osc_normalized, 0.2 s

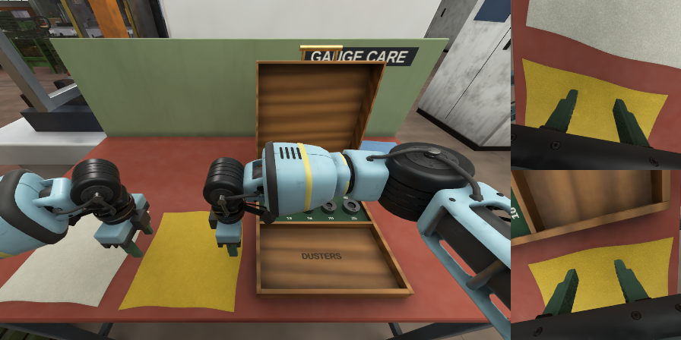R 417 54 65, 0 0 -100, -100 -1 0, 52. L 415 287 64, -1 0 -100, 100 0 -1, 51. Base. Head 0 41. Camera 175 1 516, 75 0 -66, 0 -100 0

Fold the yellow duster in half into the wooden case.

[-0.022, 0.027, -0.176, 0.001, 0.003, -0.009, 0.06, -0.002, 0.002, -0.180, 0.000, 0.000, 0.000, 0.07, 0.000, 0.000, 0.000, 0.000, 0.000]
